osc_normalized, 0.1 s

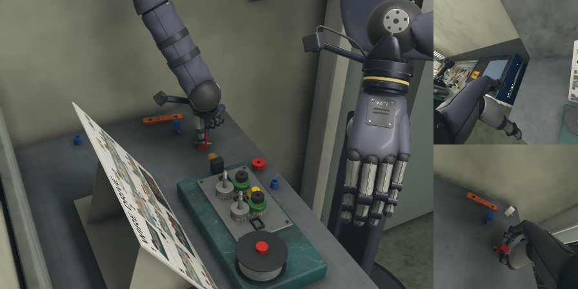R 50 -435 919, 0 0 -100, -98 -20 0, 20, tips 15 31 124, 23 66 125, 6 66 125, -10 40 65, -21 39 59. L 503 -78 1239, 0 0 -100, -100 0 0, 96, tips 15 12 123, 21 -106 124, 4 -106 125, -13 -107 122, -28 -104 102. Camera 1074 -126 1739, -76 -20 -62, -26 97 0

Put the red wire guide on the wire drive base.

[-0.001, 0.002, -0.010, 0.000, 0.000, 0.000, 0.64, 0.000, 0.000, 0.000, 0.000, 0.000, 0.000, 0.000, 0.000, 0.000, -0.001, 0.000, 0.008, 0.000, 0.000, 0.000, 0.000, 0.000, 0.000, 0.000, 0.000, 0.000, -1.00, 0.000, 0.000, 0.000, 0.000, 0.000, 0.000, 0.000, 0.000, 0.000, 0.000, 0.000, 0.000, 0.000, 0.000, 0.000]
